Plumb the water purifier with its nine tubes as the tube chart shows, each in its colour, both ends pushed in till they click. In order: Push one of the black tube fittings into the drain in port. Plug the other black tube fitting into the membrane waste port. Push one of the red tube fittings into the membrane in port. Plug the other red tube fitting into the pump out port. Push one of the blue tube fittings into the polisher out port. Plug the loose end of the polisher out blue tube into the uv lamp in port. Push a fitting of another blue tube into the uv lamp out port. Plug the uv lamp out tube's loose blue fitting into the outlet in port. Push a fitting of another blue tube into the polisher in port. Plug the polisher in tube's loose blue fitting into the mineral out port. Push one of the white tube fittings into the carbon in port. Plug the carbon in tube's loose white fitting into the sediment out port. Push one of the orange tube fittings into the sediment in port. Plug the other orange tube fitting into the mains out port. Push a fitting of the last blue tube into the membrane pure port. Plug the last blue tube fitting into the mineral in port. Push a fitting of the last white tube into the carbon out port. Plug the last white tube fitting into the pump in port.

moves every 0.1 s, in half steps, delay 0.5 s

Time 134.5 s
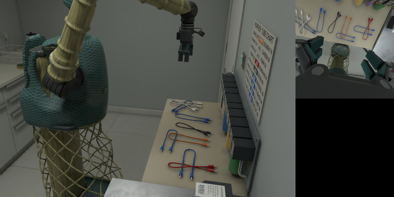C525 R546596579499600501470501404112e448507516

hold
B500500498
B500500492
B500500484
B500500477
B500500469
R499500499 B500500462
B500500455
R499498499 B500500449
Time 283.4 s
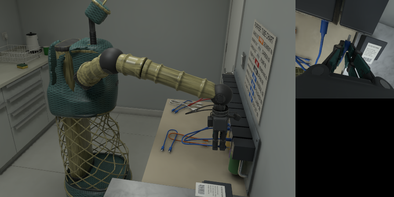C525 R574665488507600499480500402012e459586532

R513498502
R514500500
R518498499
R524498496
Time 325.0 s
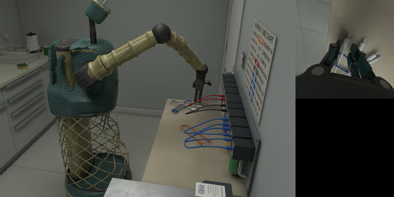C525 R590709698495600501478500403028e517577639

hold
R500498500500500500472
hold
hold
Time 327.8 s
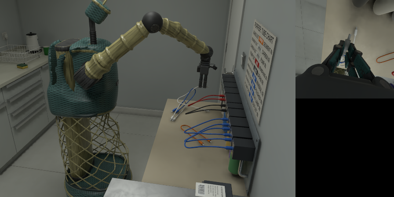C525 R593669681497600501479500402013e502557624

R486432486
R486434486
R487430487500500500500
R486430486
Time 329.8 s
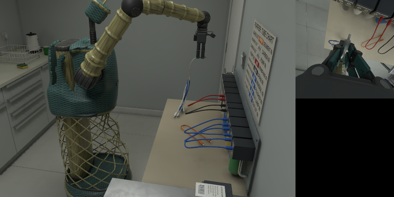C525 R583615668500600500480500402013e477537613

R509446472e496498496
R507446473e497498497
R509446475e499500496
R510448473
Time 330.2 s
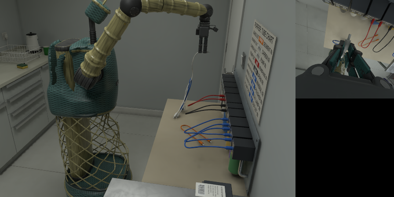C525 R585605663500600500480500402013e476536611

R509454475
R506460480
R503476489
hold
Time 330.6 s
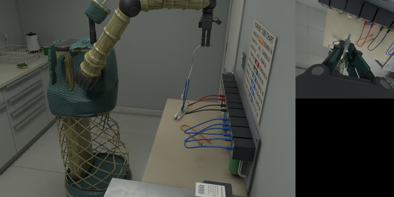C525 R587593657500600500480500402013e475536610

hold
hold
hold
hold
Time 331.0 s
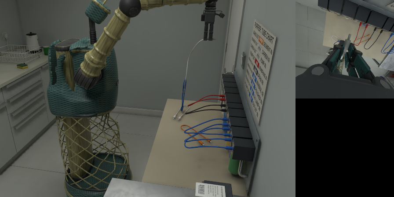C525 R588584652500600500480500402013e475536610

hold
hold
hold
hold
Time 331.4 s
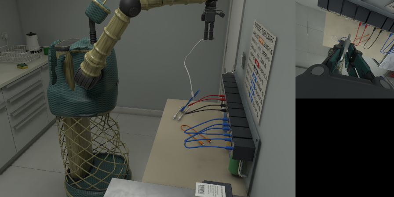C525 R588584651500600500480500402013e475536610

hold
hold
hold
hold
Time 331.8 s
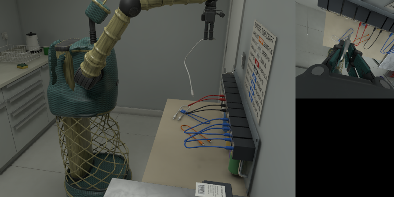C525 R588584651500600500480500402013e475536610

hold
hold
hold
hold
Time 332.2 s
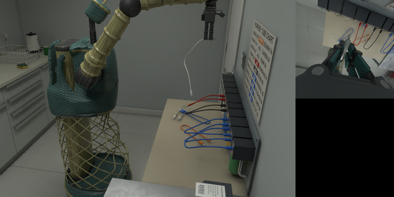C525 R588584651500600500480500402013e475536610

hold
hold
hold
hold
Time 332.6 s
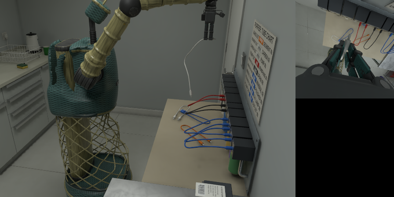C525 R588584651500600500480500402013e475536610

hold
hold
hold
hold
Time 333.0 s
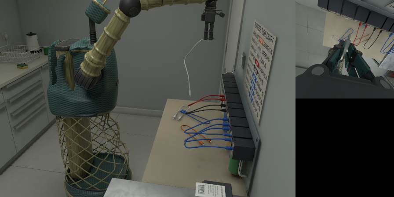C525 R588584651500600500480500402013e475536610

hold
hold
hold
hold
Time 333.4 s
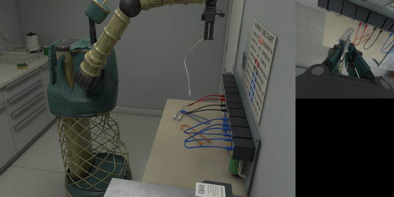C525 R588584651500600500480500402013e475536610

hold
hold
hold
hold
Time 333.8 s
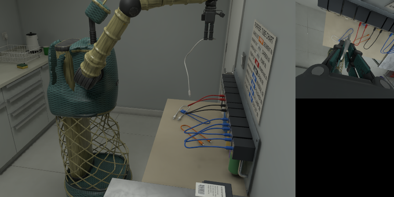C525 R588584651500600500480500402013e475536610

hold
hold
hold
hold
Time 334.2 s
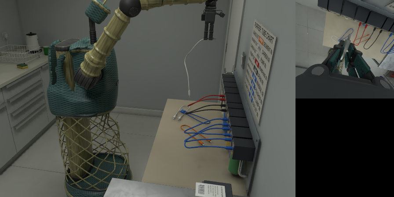C525 R588584651500600500480500402013e475536610

hold
hold
R505518517
R511540534
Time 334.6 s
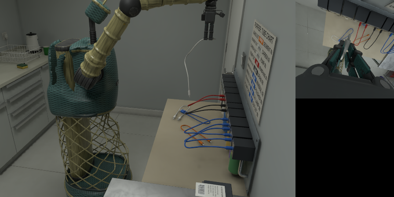C525 R588584651500600500480500402013e475536610

R514554545
R515556547
R512556547e524516519
R514558548e525516517
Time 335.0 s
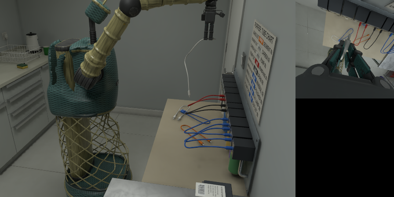C525 R589584652500600500480500402013e475536610

R515560547e525516520
R515558547
R512560544
R511562537
